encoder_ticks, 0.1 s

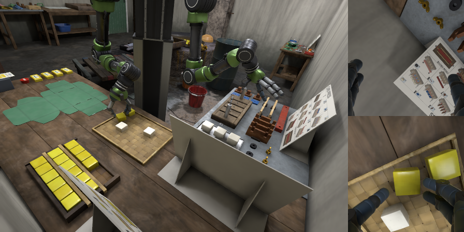R joints -37 -28 128 -41 -100 -93, 281 -156 61, 0 0 -100, -54 84 0, 51, tips 0 -35 145, 12 34 146, -12 33 147. L joints 36 1 134 -32 -110 -43, 416 548 287, 61 56 -56, -77 25 -59, 126, tips 0 75 145, 12 -74 147, -12 -74 147. Torso joints 650. Base. Camera 1061 21 622, -80 12 -58, 7 99 11
1624,1734,3500,1587,907,988,51,0,-35,145,12,34,146,-12,33,147,2457,2060,3576,1687,794,1564,126,0,75,145,12,-74,147,-12,-74,147,650,0,0,2048

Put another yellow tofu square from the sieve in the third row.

1626,1734,3476,1589,923,1007,51,0,-35,145,12,34,147,-12,33,147,2457,2060,3576,1687,794,1564,126,0,75,145,12,-74,147,-12,-74,147,650,0,0,2048
